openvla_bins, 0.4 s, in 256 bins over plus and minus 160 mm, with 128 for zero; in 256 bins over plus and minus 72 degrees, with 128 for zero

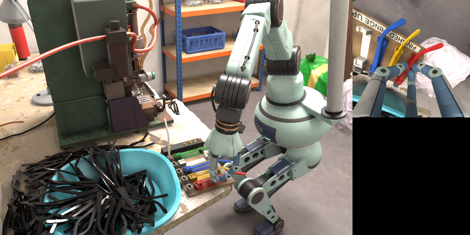R 115 160 843, -7 88 47, 38 46 -80, 9, tips 0 -17 148, 10 4 147, -8 5 147. Base. Camera 593, -3 -87 -49

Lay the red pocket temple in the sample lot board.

128 133 130 130 130 123 9 128 128 128 128 128 128 128 128 128 128 128 128
